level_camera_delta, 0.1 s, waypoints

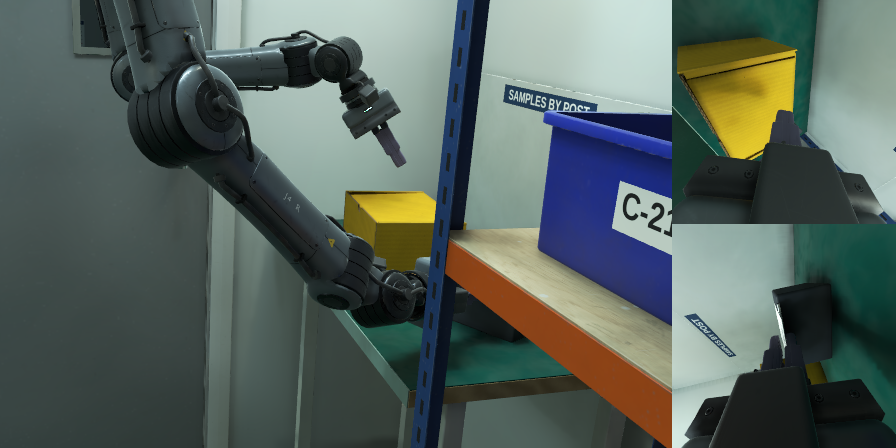R 233 388 1062, 72 14 68, -9 99 -11, 9. L 131 252 1348, 58 81 -6, 81 -58 -1, 0. Base. Camera 467, 2 27 96, 100 -7 0

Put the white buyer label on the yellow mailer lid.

R500500500500500500492 L520495517504505497500 B500500500
